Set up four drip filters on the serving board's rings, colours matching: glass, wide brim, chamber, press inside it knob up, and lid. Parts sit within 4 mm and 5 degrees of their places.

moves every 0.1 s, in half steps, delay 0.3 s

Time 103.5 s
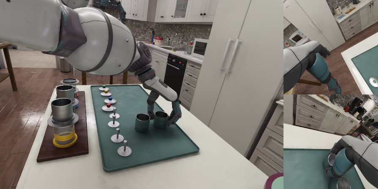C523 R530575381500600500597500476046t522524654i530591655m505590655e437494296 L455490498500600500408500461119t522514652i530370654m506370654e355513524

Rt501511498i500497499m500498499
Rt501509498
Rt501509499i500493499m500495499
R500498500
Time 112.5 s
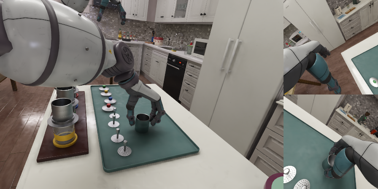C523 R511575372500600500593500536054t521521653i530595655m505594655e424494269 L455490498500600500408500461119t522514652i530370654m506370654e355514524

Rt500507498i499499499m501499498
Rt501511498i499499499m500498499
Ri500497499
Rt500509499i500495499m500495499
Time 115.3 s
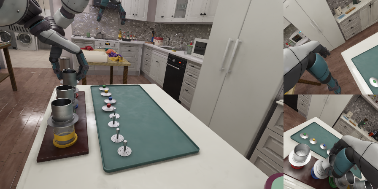C523 R434547397501600500593499536045t521524653i530589654m506590654e425481273 L455490498500600500408500461119t522514652i530370654m506370654e355514524

hold
R498504499
R498510499
R500516500
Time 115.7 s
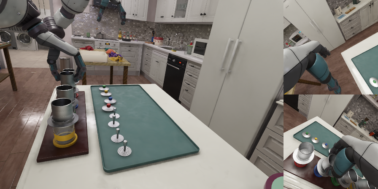C523 R432549398500600500593500536045t521524653i530589654m506590654e426480274 L455490498500600500408500461119t522514652i530370654m506370654e355514524

R500518500
R500516500
R500512500
hold
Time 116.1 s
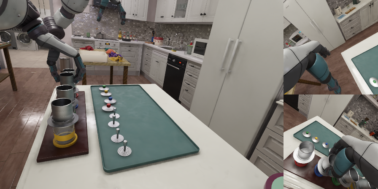C523 R432551398500600500593500536045t521524653i530589654m506590654e426481275 L455490498501600500408500461119t522514652i530370654m506370654e355514524

R500502500
hold
hold
R500502500t500505500i500498500m500498500
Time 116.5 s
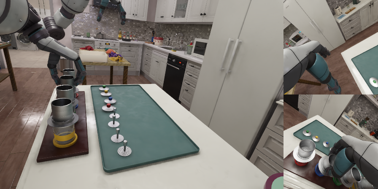C523 R432554398500600500593500536045t521524653i530589654m506590654e427482275 L455490498500600500408500461119t522514652i530370654m506370654e355514524

R500504500t500501500i500499500m500499500
Rt500499500i500501500m500501500
hold
R500500500t500499500i500501500m500501500
R500496500t500499500i500502500m500502500
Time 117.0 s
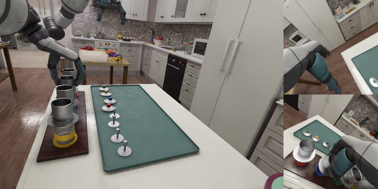C523 R432554398500600500593500536047t521523653i530590654m506590655e427483275 L455490498501600500408500461119t522514652i530370654m506370654e355514524

R500490500t500495500i500505500m500506500
R500486500t500492500i500509500m500509500
R500478500i500509500m500508500
R500468500
R500456500e494476499
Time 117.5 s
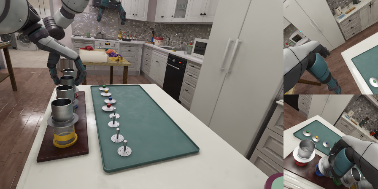C523 R432553398500600500593500536054t521520653i530593654m505595655e427482275 L455490498500600500408500461119t522514652i530370654m506370654e355514524

R500450500e493472496
R502456501e494476499
R500470500
R500486500
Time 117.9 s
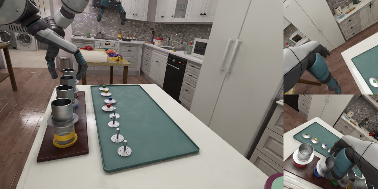C523 R432546398500600500593500536066t521515653i530601654m505601655e426480274 L455490498500600500408500461119t522514652i530370654m506370654e355514524

hold
hold
hold
hold
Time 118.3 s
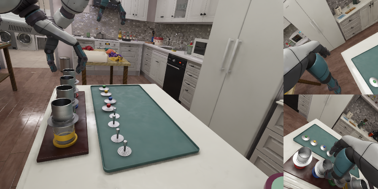C523 R432540398500600500593500536066t521514653i530601654m505601655e425476274 L455490498500600500408500461119t522514652i530370654m506370654e355514524

Rt500497500i499505501m500495498
Rt500488501i496513502m501478487
Rt501482501i494522500m502461465
Rt501480500i493521498m503460449
Rt500482497i495514497m503478456
Ri497507498m501492473
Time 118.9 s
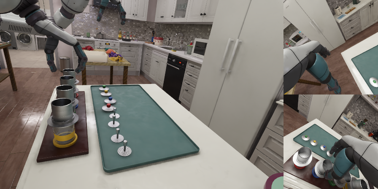C523 R432540398500600500593500536069t521511654i529607656m506594651e425476274 L455490498500600500408500461119t522514652i530370654m506370654e355514524

hold
Rm500499495
hold
hold
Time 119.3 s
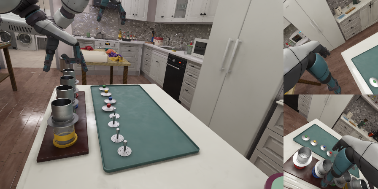C523 R432540398500600500593500536084t521488652i522629653m508556598e425476274 L455490498500600500408500461119t522514652i530370654m506370654e355514524

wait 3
R504494497t500508502i500497501
R509490496t500512502i500494502
R521488490t500514501i500491501
R530490486t500513500i500490500
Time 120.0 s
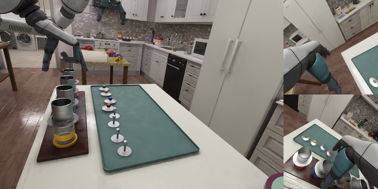C523 R432540398500600500593500536085t521486652i521628653m508555593e425476274 L455490498500600500408500461119t522514652i530370654m506370654e355514524

R541492481t500510500i500490500
R547496479t500510500i500491500
R550500477t501509498i500490500
R550502478t501510492i500489495e485506477
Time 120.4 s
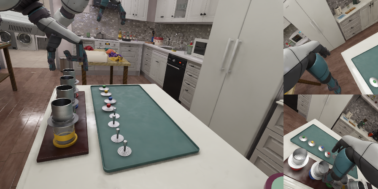C523 R437538396500600500593500536063t521502653i522616655m508555593e423476271 L455490498501600500408500461119t522514652i530370654m506370654e355514524

R551504479t502512484i500490491e487508477
R551506479t502510482i502491486e488508480
R550512477t502507487i503492484e489510483
R550512478t501506494i503491489
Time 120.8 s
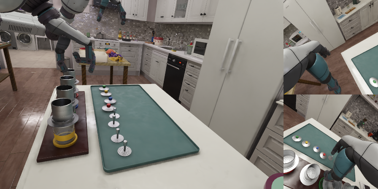C523 R447538391500600500593501536043t522515649i522602652m508555593e421479266 L455490498501600500408500461119t522514652i530370654m506370654e355514524

R548514477501502498500t500508499i502491495
R547516479t499510499i501490499
R547520479i500495500
R547522479t500504500i500495500
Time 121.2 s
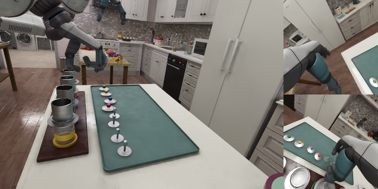C523 R457540387500600500593501536027t525526633i525591635m508555593e418480262 L455490498501600500408500461119t522514652i530370654m506370654e355514524

R545524478t500499500i500496500
R544526480t500499500
R543528482t500501500i500498500
R541532483t500503500e497508496
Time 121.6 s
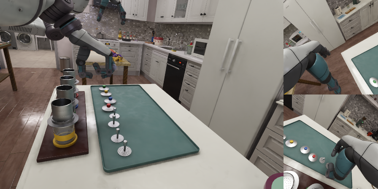C523 R467544382500600500594500535014t524534633i526583635m508555593e417484260 L455490498501600500408500461119t522514652i530370654m506370654e355514524

R538536484t501501499i501498499
R535538484t501500500i500499500
R531542484
R527546487t500502500i500498500m500500499
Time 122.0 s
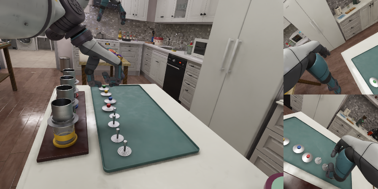C523 R476550379500600500594500535012t524535633i526580635m508555593e417486259 L455490498501600500408500461119t522514652i530370654m506370654e355514524

R523548490t500502500i500501500m500500501
R518550491m500500501e504512505
R514548494m500500501
R508542497
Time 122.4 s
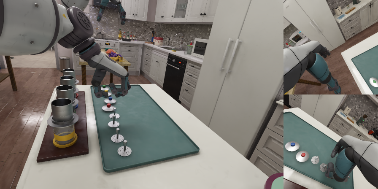C523 R482559376500600500594500535011t525536633i526578635m508555592e417489258 L455490498501600500408500461119t522514652i530370654m506370654e355514524

R503534499
R501528498
R501520498
R502512501
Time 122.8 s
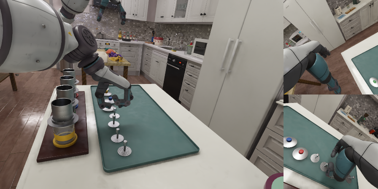C523 R485568375500600500594500535010t525537633i526580635m508555593e418492259 L455490498501600500408500461119t522514652i530370654m506370654e355514524

hold
R500502500
hold
hold
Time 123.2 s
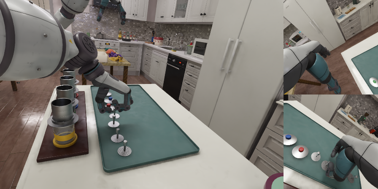C523 R485572375500600500594500535010t525537633i526580635m508555593e418494259 L455490498501600500408500461119t522514652i530370654m506370654e355514524

R500508500
R500516500
R500522500
R500520500t500501500i500498500
R500514500500498500500t499504500i500495500
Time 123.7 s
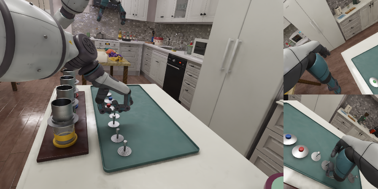C523 R485573375500600500594500535010t525537633i526580635m508555593e418494260 L455490498501600500408500461119t522514652i530370654m506370654e355514524

R500508500
Rt500504500i501495500
Ri500495500
Rt500502500i500495500
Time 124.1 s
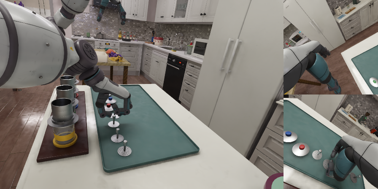C523 R485577375500600500593500536007t524539633i526577635m508555593e418496260 L455490498500600500408500461119t522514652i530370654m506370654e355514524

Rt500503500i501495500
Rt500503500i501495500
Rt500504500i501495500
Rt500500499i500499499m500500499
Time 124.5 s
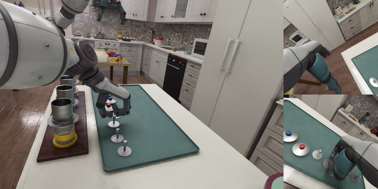C523 R485577375500600500593500536001t524542633i527571635m508555593e418496260 L455490498500600500408500461119t522514652i530370654m506370654e355514524

Rt500503498i500497497m500500496
R500500500
R500490500t501505498i501495498m500500496e502488505
R499474502m500500496
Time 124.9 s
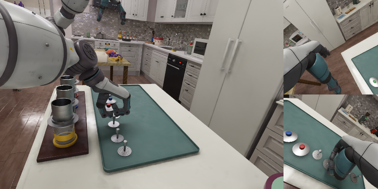C523 R485577375500600500593500536000t524543633i527570636m508555593e418496260 L455490498501600500408500461119t522514652i530370654m506370654e355514524

R496444500m500500496
R488424498t501504499i501496498m500500496
R479406498m500500496
R465404498t500503499i500497498m500500496e484466483
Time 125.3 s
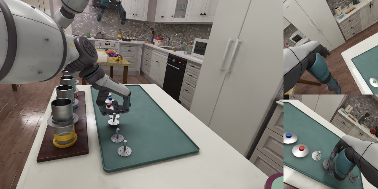C523 R485573375500600500593500536000t524543633i527570636m509555587e418494260 L455490498501600500408500461119t522514652i530370654m506370654e355513524

R450410497
R437416496t500504498i500496498
R425428493m500501499
R416438493i501495497m500501498
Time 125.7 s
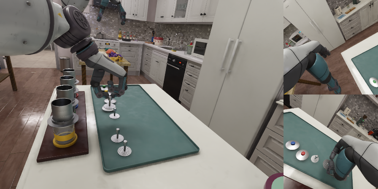C523 R479555374501600501593499536000t524543633i527570636m509555582e415489256 L455490498500600500408500461119t522514652i530370654m506370654e355514524

R409450493e475482478
R404460493m500500498
R406474494t501505498
R413492493
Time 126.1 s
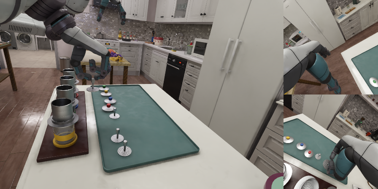C523 R464541373501600501593499536000t524543633i527570636m509556580e410486251 L455490498500600500408500461119t522514652i530370654m506370654e355514524

R439508496
R468520497
R489518499
Rt501503498i501497498m500500501
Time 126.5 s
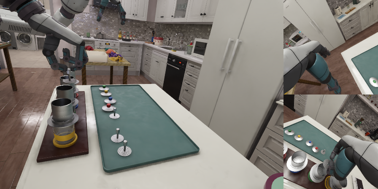C523 R445536371501600500593499536000t524543633i527570636m509556579e405485247 L455490498501600500408500461119t522514652i530370654m506370654e355514524

Rt500502499m500500503
Rm500499504
Rm500499504
R500504500i500498499
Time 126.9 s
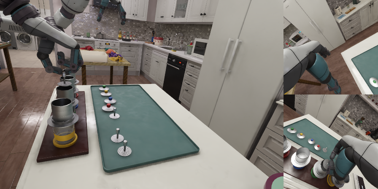C523 R443539371500600500593500536000t524543633i527570636m509556579e405486246 L455490498500600500408500461119t522514652i530370654m506370654e355514524

R500510500
R498520499
R498528499
R498534499
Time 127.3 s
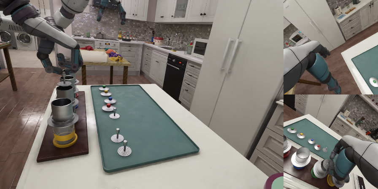C523 R443539371500600500593500536000t524543633i527570636m509554584e405486246 L455490498501600500408500461119t522514652i530370654m506370654e355514524

R500536500m500500501
R500532500e501502503
R500524500
R500514500
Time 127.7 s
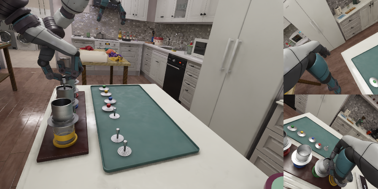C523 R443545371500600500593500536000t524543633i527570636m509554584e405488246 L455490498500600500408500461119t522514652i530370654m506370654e355514524

R500508500
hold
R500502500
hold
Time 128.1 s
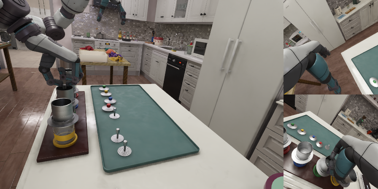C523 R443550371500600500593500536000t524543633i527570636m509554585e405489246 L455490498500600500408500461119t522514652i530370654m506370654e355514524

hold
R500502500
R500504500t500501500i500499500
Rt500499500i500501500
hold
R500498500t500498500i500502500
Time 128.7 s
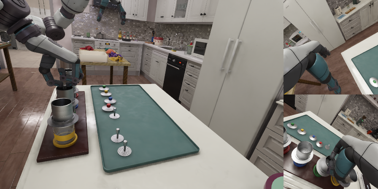C523 R443550371500600500593500536000t524543633i527570636m509554585e405489246 L455490498500600500408500461119t522514652i530370654m506370654e355514524

R500496500t500496500i499506500m500500503
R500490500t500496500i499507500m500500506
R503486499m500500506
R515482492t500499500m500500505
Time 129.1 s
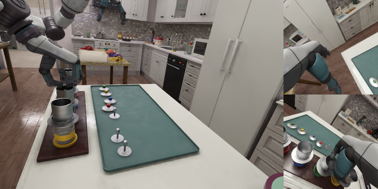C523 R443550371500600500593500536001t524542633i527571636m509554585e405489246 L455490498500600500408500461119t522514652i530370654m506370654e355514524

R532482483t500501500
R560488468t500498500i499503500
R582498455500502500500m500500501
R596508449t500498500i500502499
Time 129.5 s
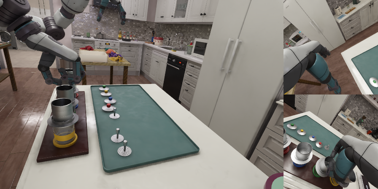C523 R444548371500600500593500536007t524538633i526577636m509554591e405488245 L455490498500600500408500461119t522514652i530370654m506370654e355514524

R597514447e484508487
R597518447e487506491
R596520449e492506494
R594530449e499510497
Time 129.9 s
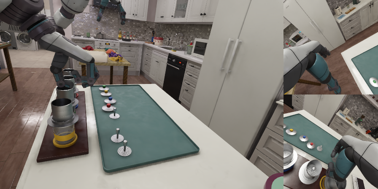C523 R459547363500600500594500535010t524537633i526580636m509554593e401491242 L455490498501600500408501461119t522514652i530370654m506370654e355514524

R594534449e504506502
R588546451
R581554456
R566570464
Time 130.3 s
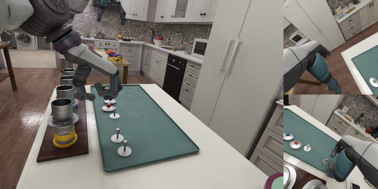C523 R479551352499600500594500535010t524536633i526580635m509554593e399492241 L455490498501600500408500461119t522514652i530370654m506370654e355514524

R550576474
R528566485
R512546495
R502522501
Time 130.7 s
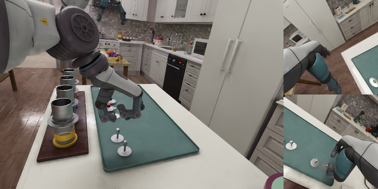C523 R495562343499600500594501535010t524536633i526580635m509554593e401494242 L455490498501600500408500461119t522514652i530370654m506370654e355513524

R497508501
hold
hold
R500508500
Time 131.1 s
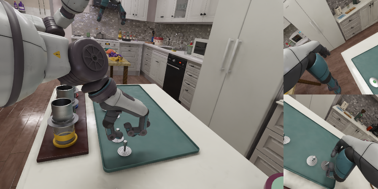C523 R500572341500600500594500535010t524536633i526580635m509554593e403496243 L455490498500600500408500461119t522514652i530370654m506370654e355513524

R500516500
R500520500e506496505
R499518502t500503500i500499500
R501512503t500506500i500496500
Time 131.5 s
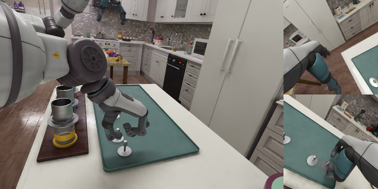C523 R499573341500600500594500535010t524536633i526580635m509554593e403496243 L455490498501600500408500461119t522514652i530370654m506370654e355513524

R500510500
Ri500496501
Ri500496500
Rt500502500i500495500
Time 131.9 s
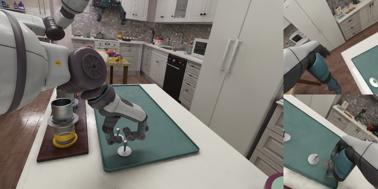C523 R499576341500600500594500535008t524539633i526579635m509554593e404496244 L455490498500600500408500461119t522514652i530370654m506370654e355514524

Rt500502500i500495500
Rt500503500i500495500
Rt500504500i500495500
Rt500500499i500499499
